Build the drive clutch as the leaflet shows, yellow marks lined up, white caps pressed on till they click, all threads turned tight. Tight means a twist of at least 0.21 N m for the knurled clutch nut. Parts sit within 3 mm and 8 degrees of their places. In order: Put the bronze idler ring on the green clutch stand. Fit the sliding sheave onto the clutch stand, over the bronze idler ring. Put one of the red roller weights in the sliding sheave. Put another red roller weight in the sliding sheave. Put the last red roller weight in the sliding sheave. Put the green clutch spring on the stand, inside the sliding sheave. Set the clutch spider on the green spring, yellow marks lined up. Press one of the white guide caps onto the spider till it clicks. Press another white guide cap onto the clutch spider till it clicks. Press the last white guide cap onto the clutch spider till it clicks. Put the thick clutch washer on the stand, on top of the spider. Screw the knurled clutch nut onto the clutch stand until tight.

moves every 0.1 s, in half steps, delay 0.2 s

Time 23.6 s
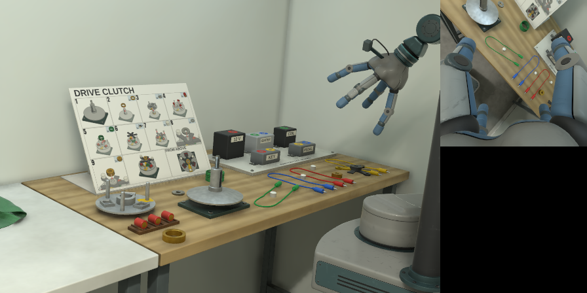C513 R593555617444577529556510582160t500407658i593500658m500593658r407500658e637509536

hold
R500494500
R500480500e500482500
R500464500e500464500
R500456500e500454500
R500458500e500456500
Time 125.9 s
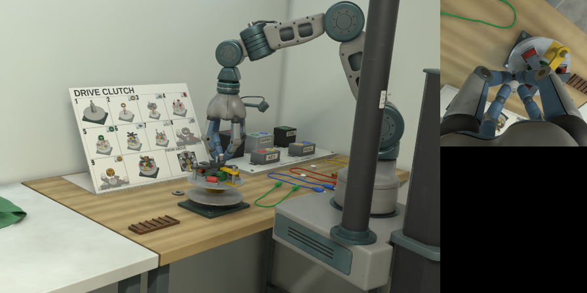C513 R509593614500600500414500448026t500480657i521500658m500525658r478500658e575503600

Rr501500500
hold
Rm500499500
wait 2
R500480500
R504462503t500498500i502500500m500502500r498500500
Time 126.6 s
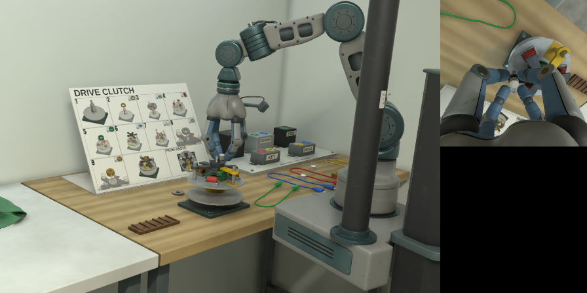C513 R509593614500600500414500449026t500478657i523500658m500523658r477500658e575503600

R517460516501502502500
R535472537504506505500t500498500
R560486560511510510500
R578496576519514517500
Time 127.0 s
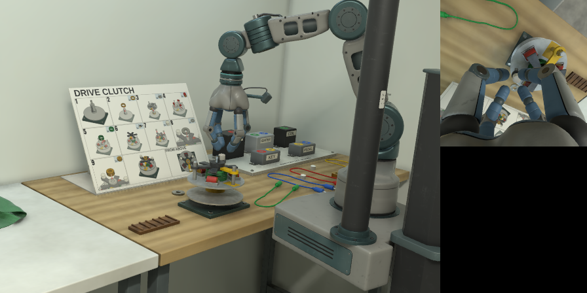C513 R511587616499600501414500449029t500476657i524500658m500524658r476500658e578502600

R588504582526518521500
R591508585527520520500
R589512586521522512500
R589516589515524504500
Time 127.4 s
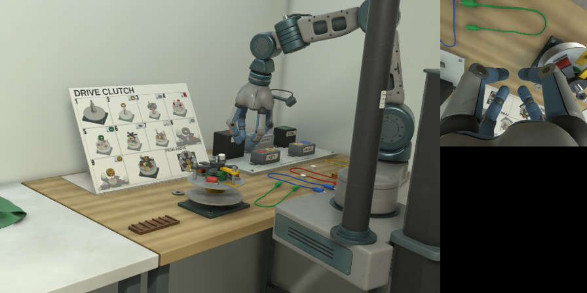C513 R529586635486597519408494460030t500475657i525500658m500525658r476500658e600498595

R587522589509524500500
R584524589504524498500
R586526588494524496500
R584528589483524492500
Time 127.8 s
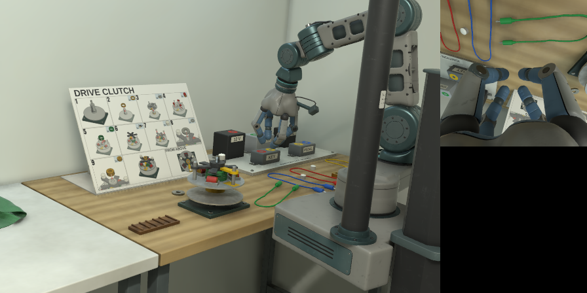C513 R548591654488595527403495476030t500475657i525500658m500525658r476500658e606498594

R582534589473522491500e481530576
R580540588466520489500
R574550578470516492500
R557554564478512495500
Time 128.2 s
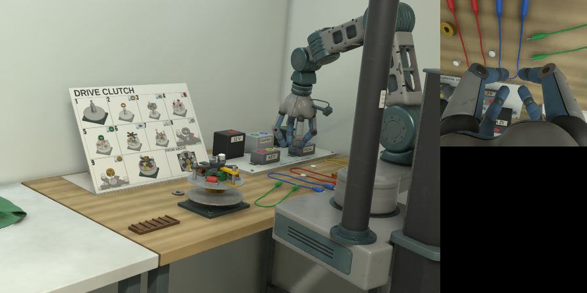C513 R563597670496599514400498491030t500475657i525500658m500525658r476500658e603501604

R535550537
R516540515497502499500
R504524503
hold
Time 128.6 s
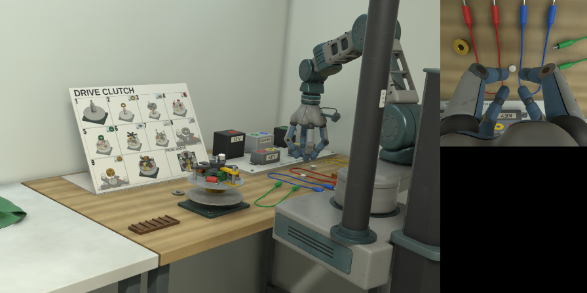C513 R574607680500600500400500498030t500475657i525500658m500525658r475500658e601509621

hold
hold
hold
R500520500
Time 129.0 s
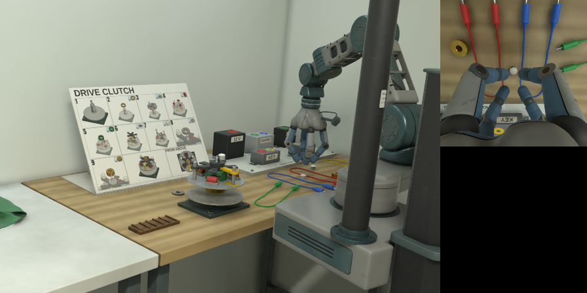C513 R575609680500600500400500498030t500475657i525500658m500525658r475500658e601510622

R500540500
R498552501
R498548501
R500538500
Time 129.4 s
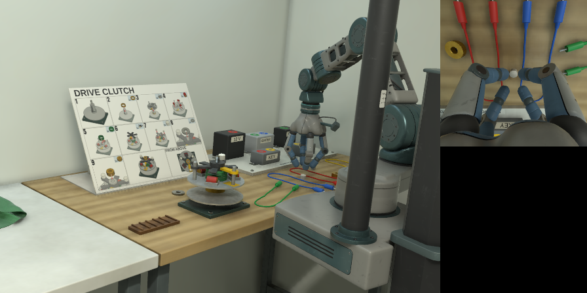C513 R574615681500600500400500498030t500475657i525500658m500525658r475500658e600511624

R502528499
hold
R500506500
R500506500t500505500i495500500m500495500r506500500
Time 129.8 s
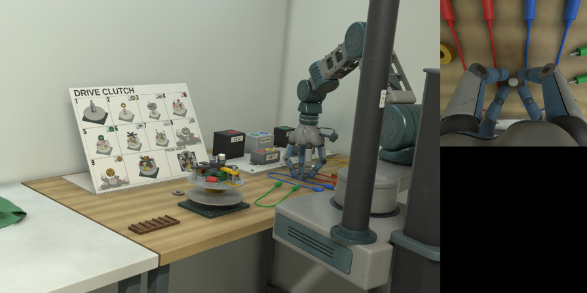C513 R574622681500600500400500498030t500475657i525500657m500524657r475500658e599514627

hold
Rt500505500r506500500
Rt500505500i499500499m500500499r506500499
Rt500505500r506500500
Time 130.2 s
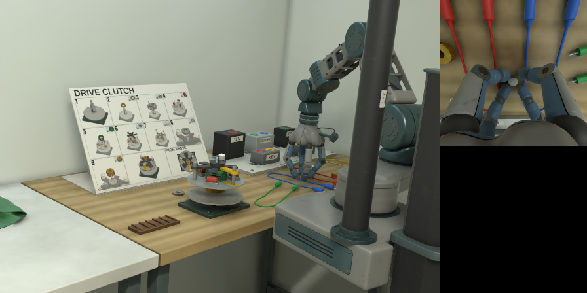C513 R574621681500600500400500498026t500480658i524500658m500524658r480500658e599514627

Rt500505500r506500500
Rt500505500r505500500
Rt500505500r506500500
Rt500505500r506500500
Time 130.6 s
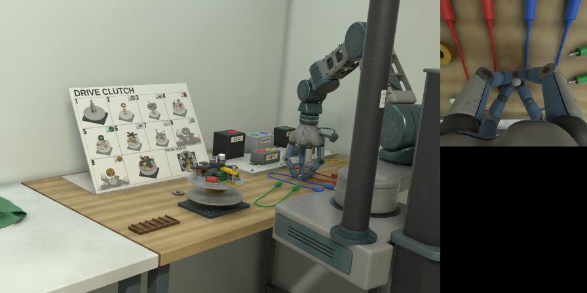C513 R574622681500600500400500498020t500485658i525500658m500525657r486500658e599515627

Rt500506500m500501501r506500500
Rt500506499m500501500r507500499
Rt500508499i499500500r508500498
Rt500509498r509500498
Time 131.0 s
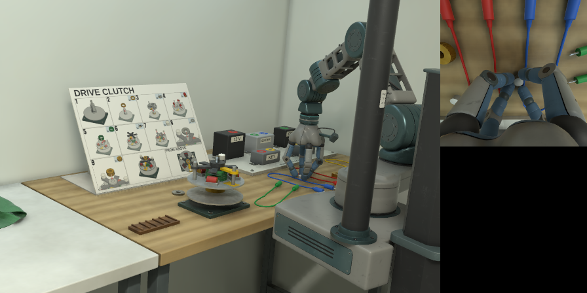C513 R574622681500600500400500498016t500489659i525500657m500525657r490500660e599515627

Rt500505498i498500500m500499500r507500497
Rt500513492i486500494m500487495r519500489
Rt500521487i476500488m500476489r530500481
Rt500525484i471500483m500471484r536500474
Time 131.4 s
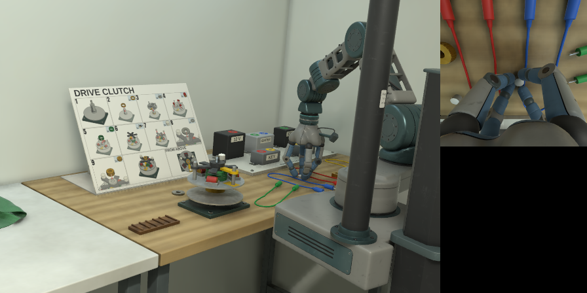C513 R574622681500600500400500498015t500490660i523500657m500524657r491500660e599514627

hold
hold
Ri474500485
hold
Rt500523485i476500486m500477487r534500476
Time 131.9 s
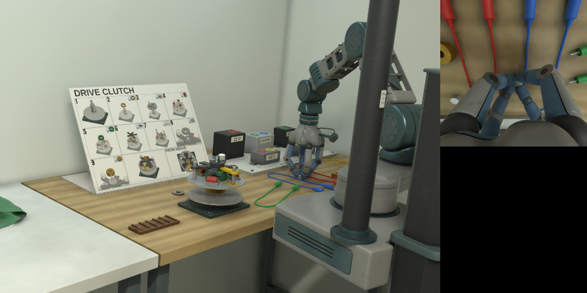C513 R574622681500600500400500498009t500491659i519500656m500519655r491500660e599514627

Rt500521487i479500488m500480489r531500479
Rt500516491i484500492m500485493r524500486
Rt500506498i494500498m500495498r509500496
Rt500499500i501500500m500501500r499500500
Rt500497500i503500500m500503500r497500500
Rt500496499i504500499m500505500r495500499
Rt500485499i515500500m500516501r483500498
Ri517500501m500519502r484500498
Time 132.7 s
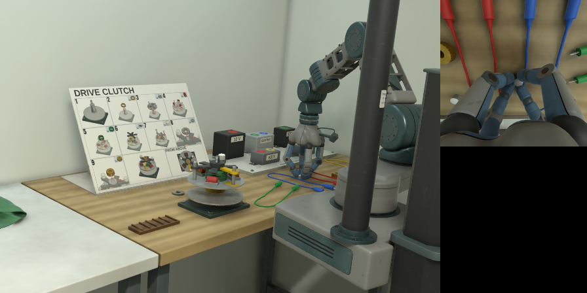C513 R574622681500600500400500498015t500488660i522500656m500522655r489500660e599515627

Rt500488499i511500501m500513502r484500498
Rt500493499i504500502m500506503r493500499
Rt500497498i499500502m500501502r500500499
Rt500501499i495500502m500497503r502500500
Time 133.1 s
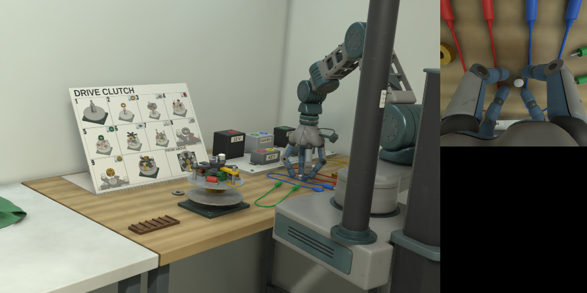C513 R574622681500600500400500498039t500475658i532500656m500532656r474500657e598515627

Ri492500502m500494503r503500500
Ri491500501m500493502
Rt500501501i490500500m500492501
Ri489500498m500491499
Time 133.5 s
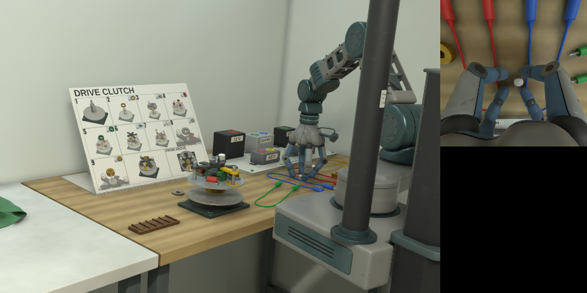C513 R574621681500600500400500498037t500474657i531500659m500531659r475500657e599514627

Ri488500497m500491498
R502508499i488500496m500490497
R502494499i488500496m500490497
R504478498i498500498m500491496
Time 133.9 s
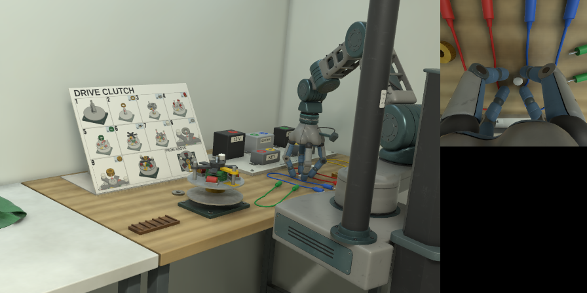C513 R574621681499600500400499498034t500475658i526500660m500528660r475500657e599514627

R502458499i504500500m500497498
R500448500i506500501m500503500
R500452500m500505501
R500464500
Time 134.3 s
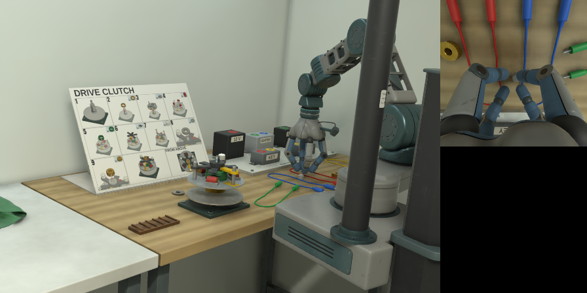C513 R574615680500600500400500498026t500475658i521500657m500520657r475500657e599512625

R498480501i501500500
hold
hold
hold
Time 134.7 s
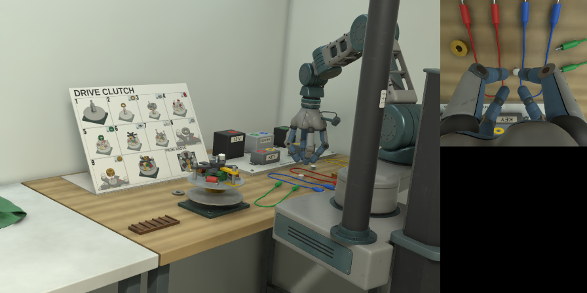C513 R574609680500600500400500498030t500475658i524500658m500524658r475500657e600510622

hold
R496520497e498512505
R491542495e494518510
R491552495
R494548496
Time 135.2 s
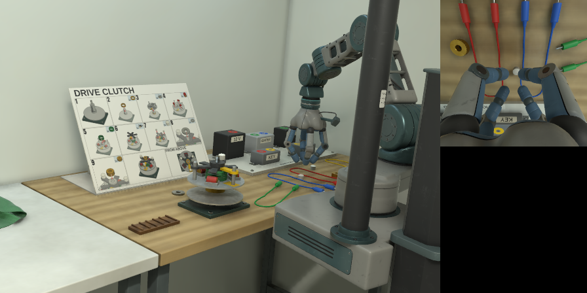C513 R574610680500600500400500498030t500475658i524500658m500524658r475500657e600511623

R496540497
R499530498
hold
hold
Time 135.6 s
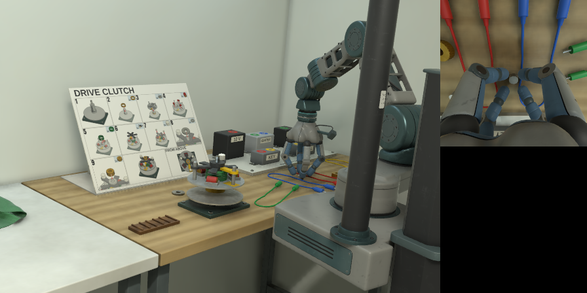C513 R573620680500600500400500498030t500475658i524500658m500524658r475500657e598514626

R501504502t500506500m500495500r504500501
hold
Rt500506500m500495500r505500500
Rt500506500m500494500r506500500
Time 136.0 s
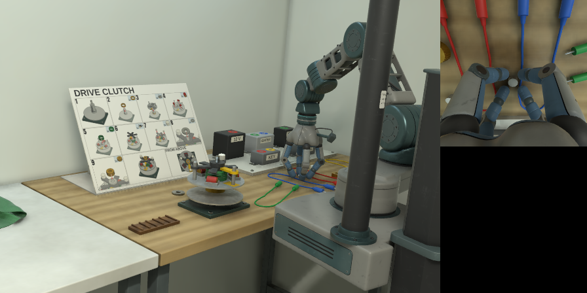C513 R573622679500600500400500498029t500476658i524500657m500524658r476500657e598515627

Rt500506500m500494500r506500500
Rt500506500m500494500r506500500
Rt500501499m500497499r504500499
Rt500509495i488500495m500486493r513500493
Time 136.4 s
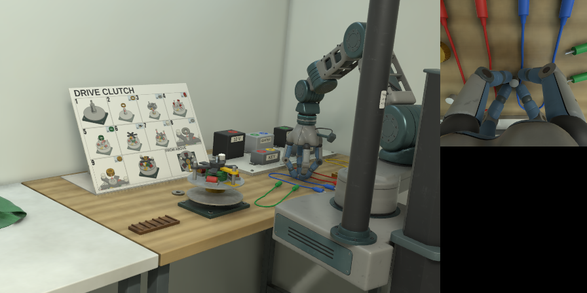C513 R572622680500600500400500498016t500485658i524500657m500519659r483500658e598515627

Rt500517491i477500489m500475486r524500486
Rt500522487i470500483m500467479r531500480
Ri477500487r529500481
hold
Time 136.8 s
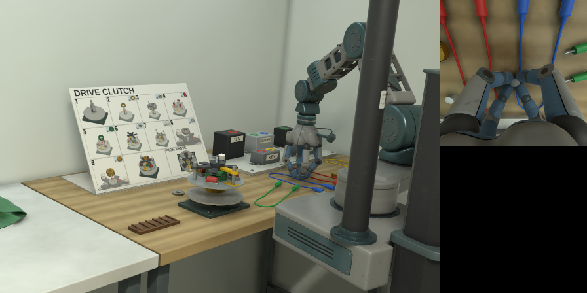C513 R572622680500600500400500498012t500486657i517500655m500518658r486500657e598515627

hold
hold
R503484501
R499464498
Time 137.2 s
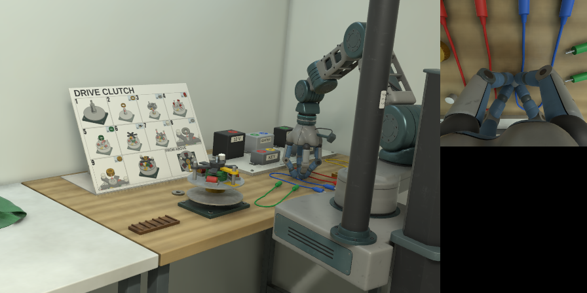C513 R572622680500600500400500498011t500487657i515500654m500518658r487500657e598515627

R483452479503502501500t500515492i486500491m500476485r521500486
R464448462505506502500t500514492i488500493m500479486r520500487
R443446441512508503500t500500502i507500506m500500502r499500503
R428448423520510506500t500501502i506500506
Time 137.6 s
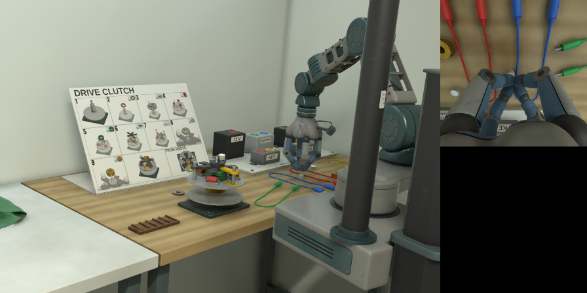C513 R570614677499600502400499499000t500491655i510500652m500510655r491500655e599512623

R421452413526512512500i504500505m500498502r501500502
R420454412527514516500t500506500i499500502m500495500r505500500
R421458413519514517500i496500500m500494499r506500499
R446474442510510511500i495500500m500494499
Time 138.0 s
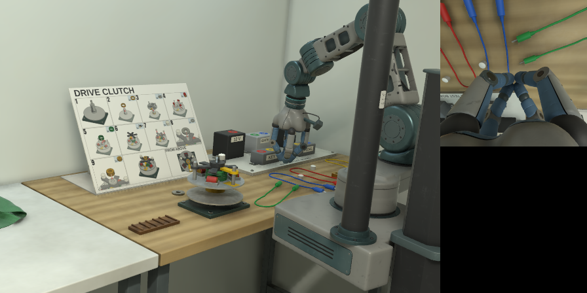C513 R555604662494598518400493507004t500489659i515500657m500512658r488500658e599503607

R479490479i494500500
R497500499498500501500i494500500
Ri493500499
Rt500506496i494500496m500492496r508500496
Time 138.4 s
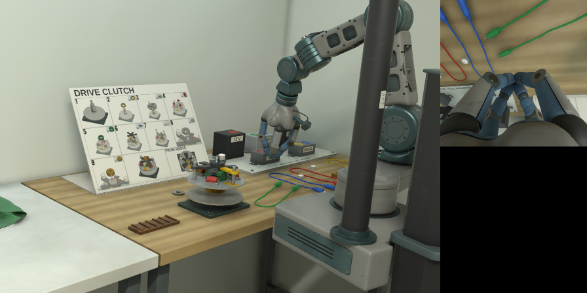C513 R546599652489596525402486512002t500490660i513500659m500511660r489500660e601499597

R500500500500500500500i494500496
hold
Rt500507496i493500496m500491495r509500495
R504500503t500506497r508500496
R514500515495500498500t500501498i498500498m500497497r503500497
